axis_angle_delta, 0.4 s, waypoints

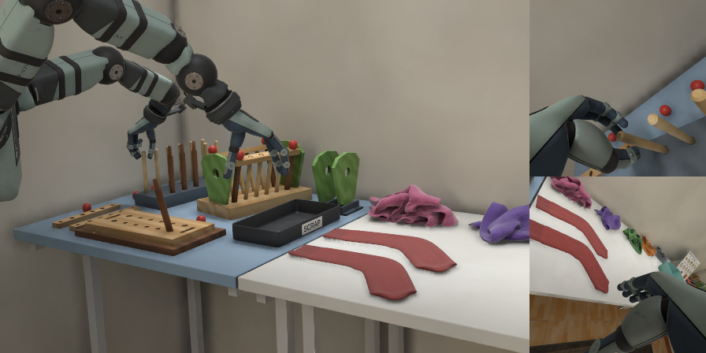R 542 -238 253, 0 0 -100, 100 1 0, 81, tips 13 -10 103, 18 89 104, 3 90 105, -11 90 102. L 430 626 145, 0 0 -100, 80 -59 0, 25, tips 13 -20 104, 20 -58 105, 6 -56 106, -9 -34 55. Base. Camera 227 -1532 531, 24 95 -21, 97 -26 -4

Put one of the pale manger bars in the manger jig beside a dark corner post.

right position: 0.0 0.0 0.0
left position: -0.1 0.0 -0.4; rotation: -0.57 -0.82 -0.05 0.1; gripper: 1.1; thumb: 0.0 -0.6 0.0; index: 0.0 0.8 0.0; middle: 0.0 1.0 0.0; ring: 0.0 0.0 0.0
base: 0.0 0.0 0.0
